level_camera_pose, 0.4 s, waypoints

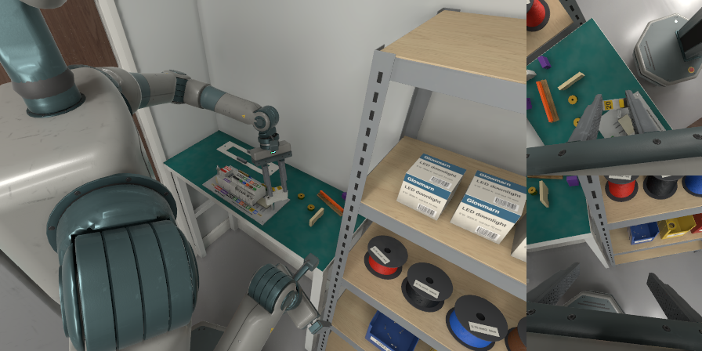R 82 750 367, 35 88 33, 51 12 -85, 128. L 15 731 759, 12 95 -28, -93 1 -36, 43. Base. Camera 883, -3 66 75, 100 5 0
R520688342535588533551512415128 L504683440512595472407501464043 B500500500

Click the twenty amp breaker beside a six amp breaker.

L490693460527593475433500426031
